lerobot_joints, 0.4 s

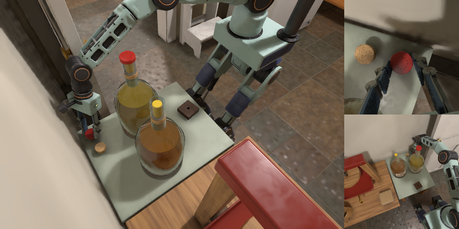R joints 17 77 26 47 -20 48 -33, 761 -52 43, 23 13 -97, 52 -85 1, 46. Torso joints 327. Base. Camera 744 484 790, -33 -46 -83, -82 57 1
{"j1.pos": 17.4, "j2.pos": 76.7, "j3.pos": 25.8, "j4.pos": 46.6, "j5.pos": -19.8, "j6.pos": 48.1, "j7.pos": -33.0, "grip.pos": 33, "t1.pos": 327.5, "forward.pos": 0.0, "left.pos": 0.0, "turn_left.pos": 0.0}

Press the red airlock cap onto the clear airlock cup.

{"j1.pos": 18.2, "j2.pos": 67.8, "j3.pos": 26.6, "j4.pos": 49.3, "j5.pos": -18.2, "j6.pos": 54.5, "j7.pos": -32.1, "grip.pos": 26, "t1.pos": 327.5, "forward.pos": -0.2, "left.pos": 0.0, "turn_left.pos": 0.0}
